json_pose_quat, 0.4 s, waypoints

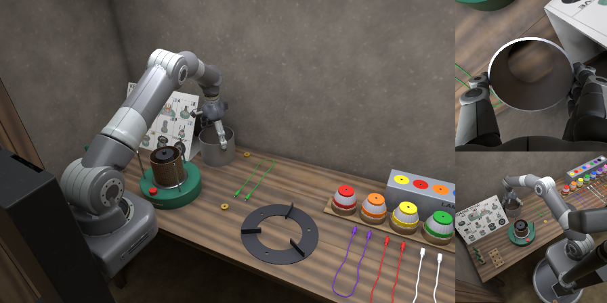R 743 166 914, 0 0 -100, 55 83 0, 152, tips 0 -90 175, 30 87 178, 0 88 178, -30 87 178. Base. Camera -260 -678 1764, 64 50 -58, 57 -82 -8
{"arm": {"position": [0.743, 0.166, 0.914], "rotation": [0.000, 0.288, 0.957, 0.001], "gripper": 0.152, "thumb": [0.000, -0.090, 0.175], "index": [0.030, 0.087, 0.178], "middle": [0.000, 0.088, 0.178], "ring": [-0.030, 0.087, 0.178]}, "base": [0.000, 0.000, 0.000]}

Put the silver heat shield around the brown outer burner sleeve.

{"arm": {"position": [0.743, 0.167, 0.912], "rotation": [0.003, 0.290, 0.957, 0.000], "thumb": [0.000, -0.096, 0.173], "index": [0.030, 0.081, 0.180], "middle": [0.000, 0.081, 0.180], "ring": [-0.030, 0.081, 0.180]}}
